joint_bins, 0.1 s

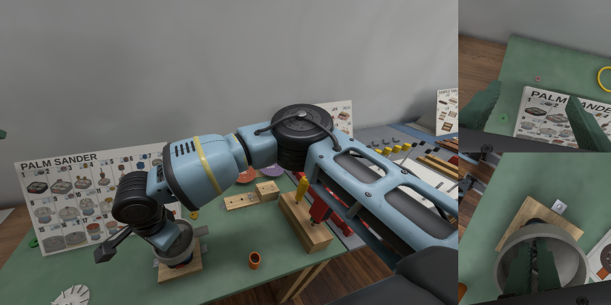R joints 119 -1 -106 93 97 -73 137, 394 84 120, 0 1 -100, 70 71 1, 8. L joints 137 55 -102 70 -88 71 15, 653 464 369, 56 0 -83, 0 -100 0, 78. Torso joints 455. Base. Head -16 36. Camera 168 -24 566, 77 -22 -59, -28 -96 0

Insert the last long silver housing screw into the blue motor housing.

127 128 127 128 127 129 128 0 128 128 128 128 128 128 128 180 128 128 128 128 128 128
